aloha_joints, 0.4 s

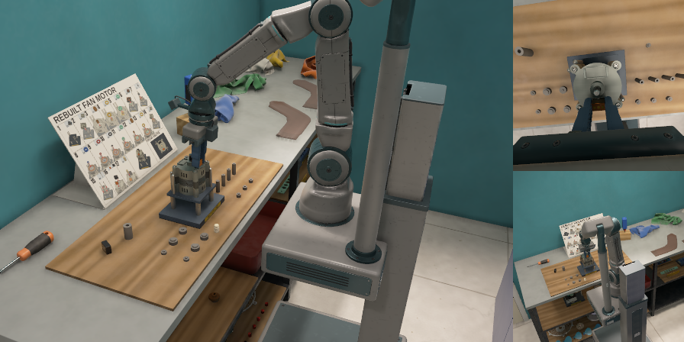R joints -11 0 6 128 -2 46 21, 403 96 174, 10 0 -100, -5 -100 -1, 19. Torso joints 453. Base. Camera -165 1176 827, 30 -82 -49, -93 -36 2
[-0.185, -0.003, 0.106, 2.241, -0.037, 0.810, 0.363, 0.17, 0.453, 0.000, 0.000, 0.000]

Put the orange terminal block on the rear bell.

[-0.185, 0.003, 0.106, 2.243, -0.038, 0.803, 0.365, 0.31, 0.452, 0.000, 0.000, 0.000]
